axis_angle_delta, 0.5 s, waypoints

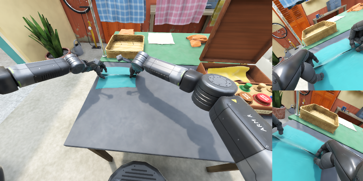R 665 93 814, -1 27 -96, 100 0 -1, 0, tips 16 40 123, 16 59 124, 7 43 72, -10 40 65, -21 39 58. L 656 268 825, 13 -27 -95, -99 0 -14, 25, tips 15 -19 124, 15 -75 125, 6 -43 74, -10 -40 66, -22 -40 59. Base. Head 5 42. Camera 142 9 1285, 64 6 -76, 9 -100 -1

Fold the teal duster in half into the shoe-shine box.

right position: 0.0 0.0 -0.2; rotation: -0.56 0.66 -0.50 0.2; gripper: 0.1; thumb: -0.1 -0.2 0.1; index: -0.1 0.4 0.1; middle: 0.0 0.0 0.0; ring: 0.0 0.0 0.0; little: 0.0 0.0 0.0
left position: 0.0 0.0 -0.9; gripper: 2.5; thumb: 0.0 0.0 0.0; index: 0.0 0.0 0.0; middle: 0.0 0.0 0.0; ring: 0.0 0.0 -0.1; little: 0.0 0.0 0.0
base: 0.0 0.0 0.0
